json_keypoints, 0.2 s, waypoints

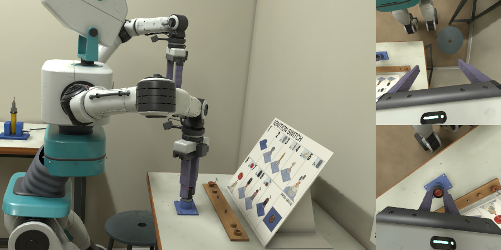R 369 -258 55, 0 0 -100, 73 68 0, 30. L 402 180 296, 0 0 -100, 0 100 0, 128. Base. Camera 13 -1449 540, 27 94 -22, 96 -25 8
{"right": {"points": [369.0, -258.2, 175.4, 350.7, -275.3, 55.4, 387.2, -241.5, 55.4]}, "left": {"points": [402.3, 179.9, 415.9, 402.3, 253.8, 295.8, 402.5, 105.8, 295.9]}, "base": [0.0, 0.0, 0.000]}

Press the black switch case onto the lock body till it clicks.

{"right": {"points": [368.8, -258.4, 180.4, 361.6, -265.2, 60.4, 376.3, -251.6, 60.4]}, "left": {"points": [402.3, 179.7, 416.5, 402.3, 253.7, 296.5, 402.5, 105.7, 296.6]}, "base": [0.0, -0.1, 0.000]}
